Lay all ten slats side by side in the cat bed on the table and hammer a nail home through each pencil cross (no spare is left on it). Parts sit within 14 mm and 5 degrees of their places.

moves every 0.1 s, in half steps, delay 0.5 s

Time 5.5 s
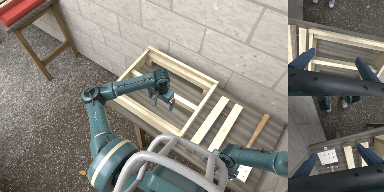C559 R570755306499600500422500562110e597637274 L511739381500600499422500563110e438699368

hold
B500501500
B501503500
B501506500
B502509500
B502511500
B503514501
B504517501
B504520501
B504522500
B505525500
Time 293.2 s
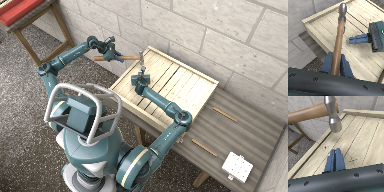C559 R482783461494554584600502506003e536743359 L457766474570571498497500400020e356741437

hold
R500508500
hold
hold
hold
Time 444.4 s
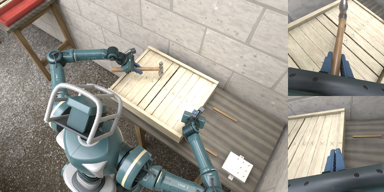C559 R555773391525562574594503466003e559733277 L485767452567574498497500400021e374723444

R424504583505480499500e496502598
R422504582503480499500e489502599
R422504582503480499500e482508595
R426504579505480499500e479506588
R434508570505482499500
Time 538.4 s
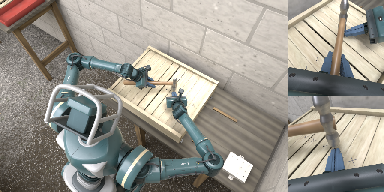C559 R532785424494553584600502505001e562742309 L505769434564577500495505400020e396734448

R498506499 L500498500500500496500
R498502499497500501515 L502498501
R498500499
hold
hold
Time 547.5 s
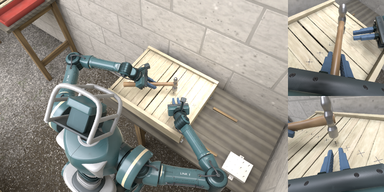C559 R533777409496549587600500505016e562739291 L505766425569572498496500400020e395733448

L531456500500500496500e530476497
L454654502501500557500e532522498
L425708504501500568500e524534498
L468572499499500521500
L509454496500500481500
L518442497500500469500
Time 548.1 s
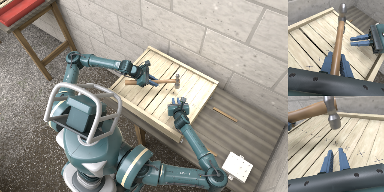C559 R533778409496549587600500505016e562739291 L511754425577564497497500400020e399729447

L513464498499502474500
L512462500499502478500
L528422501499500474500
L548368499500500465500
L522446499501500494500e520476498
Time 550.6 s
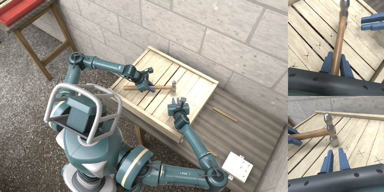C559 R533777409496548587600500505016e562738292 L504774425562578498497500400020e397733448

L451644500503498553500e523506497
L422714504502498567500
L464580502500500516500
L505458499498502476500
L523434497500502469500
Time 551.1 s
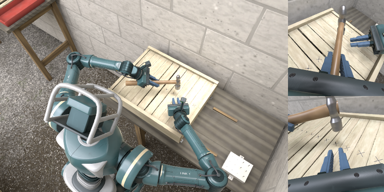C559 R533777409496549587600500505016e562738292 L512753425578563497496500400020e398730448

L519452500499500478500
L507460500499500483500
L498470499500500488500
L496484500
L500492500500500496500
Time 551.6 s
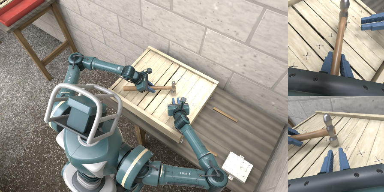C559 R533777409496549587600500505016e562739291 L504774425565576498496500400020e396734448

L500496500
hold
L519456500500500488500
L555384498501500472500e527464498
L534446497500500496500e534470497
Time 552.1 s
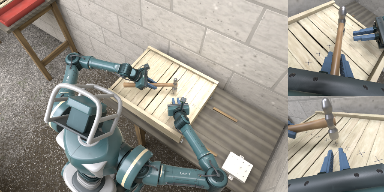C559 R533777409496549587600500505016e562739291 L505768425571570498497500400020e394734448

L457642502502500555500e532512498
L422712504501500568500e518536501
L464580502498500522500e500518500
L507462497499500483500e486500501
L518446497500500469500e478498501
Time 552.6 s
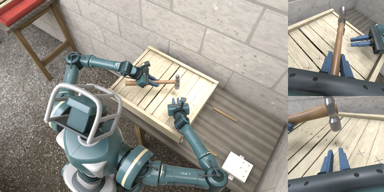C559 R533777409496549587600500505016e562739291 L512754425578562498497501400020e399729447

L513466498501502472500e478506501
L512462500499502478500e486504501
L529418499498500476500
L552360499500500465500
L524438498500500493500
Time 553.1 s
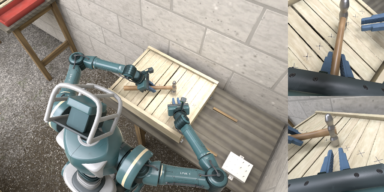C559 R533777409496548587600500505016e562739292 L505774425562578498497500400020e398733448

L450640502500500554500e520508498
L420710505501498568500
L460580501500500523500
L502462497500500481500
L515448498500502469500
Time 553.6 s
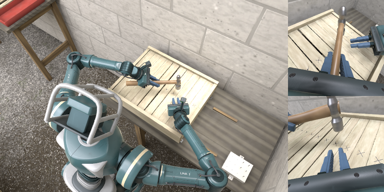C559 R533777409496549587600500505016e562739291 L513753425579562497496501400020e399730448

L513466498499502474500
L513462498499500478500
L529418499501500475500
L552358499500500465500e520466498
L526436499500500493500e520466498
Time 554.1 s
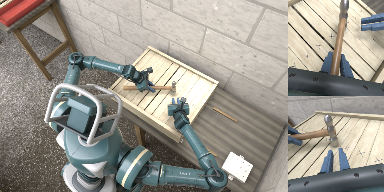C559 R533777409496549587600500505016e562739291 L504774425564577498497500400020e396734448

L451642500500500554500
L420714505500500570500
L464576502501500522500
L507464497501500482500
L518448497500500469500
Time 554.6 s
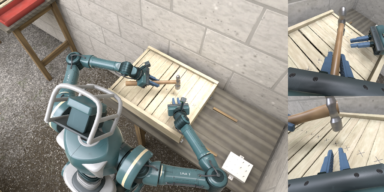C559 R533777409496549587600500505016e562738292 L513753425579561497497500400020e398729448

L513468498498500473500
L512462500499502478500
L529418499501502475500e503482499
L555356498500500465500e520458498
L526434499500500493500e523468497
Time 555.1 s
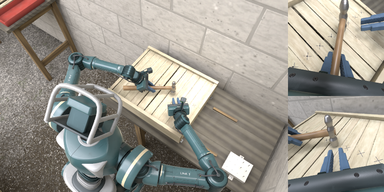C559 R533777409496548587600500505016e562739291 L504774425564577498497501400020e396734448

L450638502500498554500e522512499
L418714504499498567500e512536500
L458590500500500516500
L505468496501502475500
L523438497500502469500
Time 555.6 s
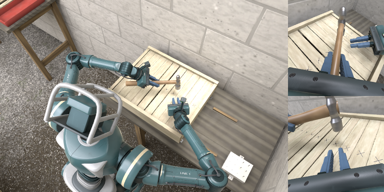C559 R533777409496549587600500505016e562739292 L513753425580560498496501400020e398729448

L517454499499502478500
L506460501499500483500
L498470499500500488500
hold
L500492500
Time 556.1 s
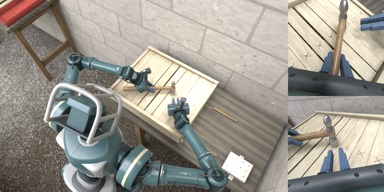C559 R533777409496549587600500505016e562738292 L504775425567574498497500400020e395734448

L499496502
hold
L519456500500500488500
L555380498499500474500
L535440500499500497500e537464497
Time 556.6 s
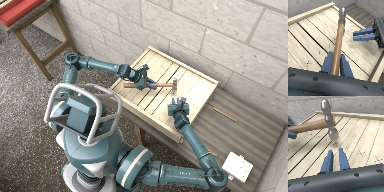C559 R533777409496549587600500505016e562738292 L505768425573568497496500400020e393734448

L455640501501500557500
L420710505501498571500
L464580502500500523500
L507466497500502481500
L516452496499502471500
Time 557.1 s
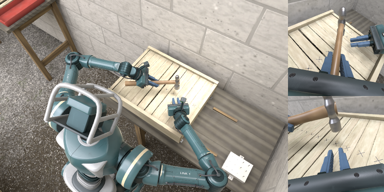C559 R533777409496549587600500505016e562739292 L512753425579561497496500400020e398729448

L513466498499500474500
L513462498499500478500
L529416499499500474500
L554354500500500465500e520462498
L528430501500500493500e523462497
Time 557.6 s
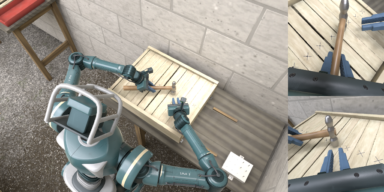C559 R533777409496549587600500505016e562739291 L504775425563577498497500400020e397734448

L451638500502500555500e524506498
L420714505500500570500e514534499
L462582500499500521500
L504468498500500481500
L515452498501500472500
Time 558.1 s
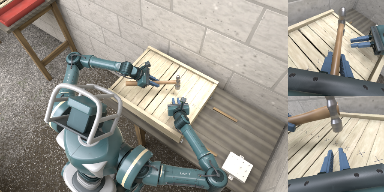C559 R533777409496549587600500505016e562738292 L513753425579561497496500400020e398728448

L514468499498500476500
L514464499499500478500
L529416499501500475500
L555354498500500465500
L527430498500500493500e520468498
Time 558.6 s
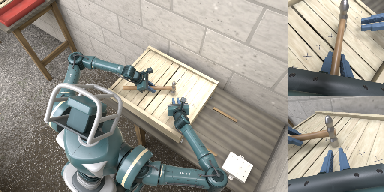C559 R533777409496549587600500505016e562739291 L504775425564577498497500400020e396733448

L450636502501500552500e520500498
L420710505501500568500e512528500
L462582500498500522500
L507466497500500481500
L515452498502500471500
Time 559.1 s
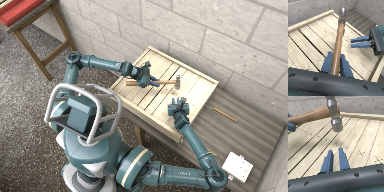C559 R533777409496549587600500505016e562739291 L513753425579561497497500400020e398729448

L512470500499500474500
L513462501499502478500
L531416500499500474500
L555352498500500465500
L527428498500500493500e523466497
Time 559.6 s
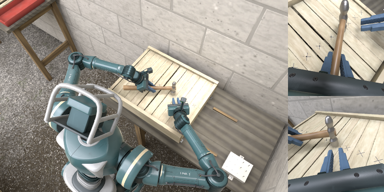C559 R533777409496549587600500505016e562739291 L505775425565576498497500400020e396733448

L451636500500500554500e522504499
L418714504502500567500e508534502
L457594502500500516500e486526501
L503472499500500477500
L523440497500500469500
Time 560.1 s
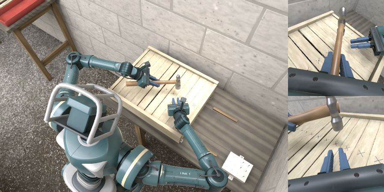C559 R533777409496549587600500505016e562739292 L513753425580560497496500400020e398729448

L519452507500500477500
L507458523500500481500
L497470540500500488500
L498484550500500493500
L499494544
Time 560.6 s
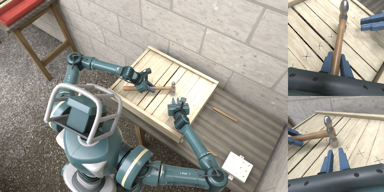C559 R533777409496549587600500505016e562739292 L504775425567574498497500400020e395734448

hold
L500496504
hold
hold
R526496476497508501500
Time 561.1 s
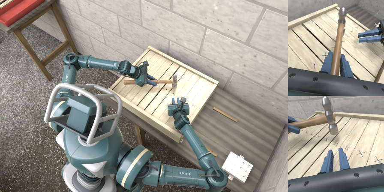C559 R533777409496549587600500505016e562738292 L506768434574567497496500400020e391734448

R552492452496516502500
R571490433496520502500
R577492427495522501500
R581492425493524503500
R581492425493526503500
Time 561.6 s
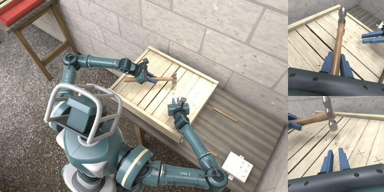C559 R535777407497549587600500503016e562738290 L506768435574567497496500400020e391734448

R580496422493526503500
R577502420493524503500
R578510418493524503500
R576516417493526503500
R571522417493526503500
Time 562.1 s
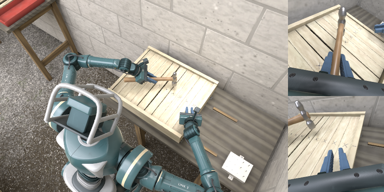C559 R556775388514554583598502482016e555735268 L506768435574567497496500400020e391734448

R570526416493524503500e464502455 Le497500501
R569530418493524503500e467502461
R569530418492524502500e469500467 Le495500501
R568530415492526502500
R566532414493526503500
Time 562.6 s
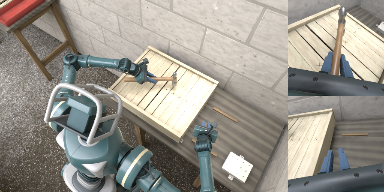C559 R575778366531559575592503460016e545733252 L506768435574567497496500400020e391734448

R566534414493526503500
R566532414493524503500
R566532414493524503500e488500488
R564532417495524501500e492504493
R557538425495522501500e500502500
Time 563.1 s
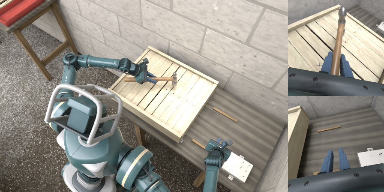C559 R593786344545564562580502440016e537733244 L506768435574567497496500400020e391734448

R545544441495518501500e507504504
R528550466
R511550486499504502500
R500534496
hold
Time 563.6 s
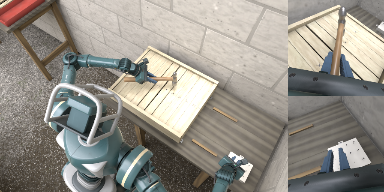C559 R610795322555569548565500424016e534732241 L506768435574567497496500400020e391733448

hold
hold
R509510505499500497500
R515522509
R511524509
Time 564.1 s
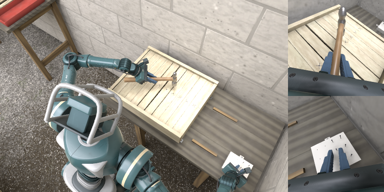C559 R613805317556570544562500421016e536733243 L506768435574567497496500400020e391733448

R502516504
R500508500
hold
hold
hold
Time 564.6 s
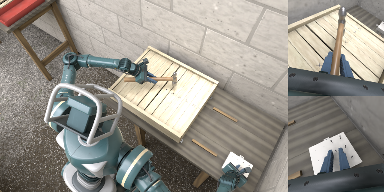C559 R615808318557569544562499421016e539734246 L506768435574567497496500400020e391733448

R500500500500500500497
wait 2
R500500500500500500497
hold
R500498500500500500497
hold
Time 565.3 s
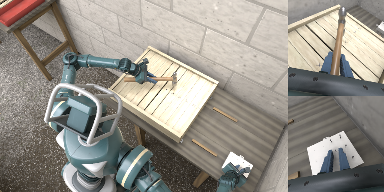C559 R616809318557569544562499421013e540734246 L506768435574567497496500400020e391733448

R498500499500500500497
hold
hold
R498500499500500500508
hold
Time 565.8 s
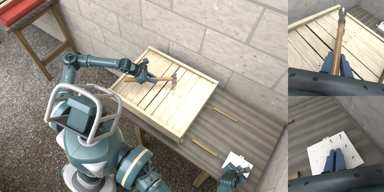C559 R616809318557569544562499421003e540734246 L506768435574567497496500400020e391733448

L512494496
L533490485500500500500
L551486477501500503500
L555484475501500503500
R500494500 L542486481
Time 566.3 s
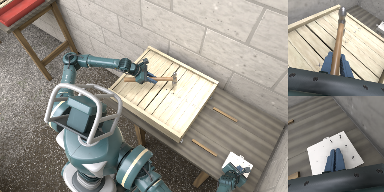C559 R616809318557569544562499421002e540734246 L506768435574567497496500400020e391733448

R500482500 L521490489
R500464500 L504496498499500497500
R499448502
R485440517503496499500
R461440544503488499500 L500496500
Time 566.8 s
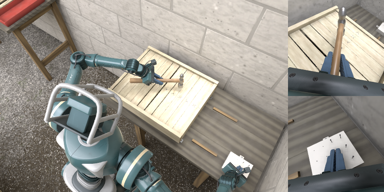C559 R615809318557569544562499421003e539734246 L517766430571570498497500400020e404731447

R445446567504480498500
R436456578505476499500
R431464582505476499500
R430466584505474499500e512506507
R431466582505474499500e515510514
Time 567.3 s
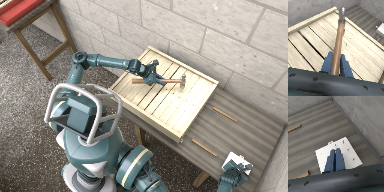C559 R612796323556569547565500424003e536733243 L518766430571570498497500400020e405731447

R432466581505476499500
R430466581505476499500
R430464581505476499500
R431466580505476499500
R432468581505476499500
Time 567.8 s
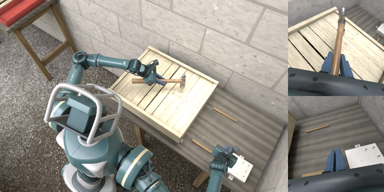C559 R595786344544565561580502440003e538733245 L518766430571570498497500400020e405731447

R431472582505476499500
R432478585505474499500
R434484586505474499500
R434490589505476499500
R435494592504476498500e542500582
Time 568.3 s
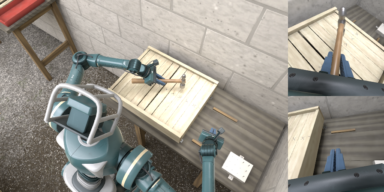C559 R576777366531562572591503459003e546734253 L518766430571570498497500400020e405731447

R439500592504476498500e538496588
R440504590505476499500
R440508590505476499500
R445508583505476499500
R451510573505480499500
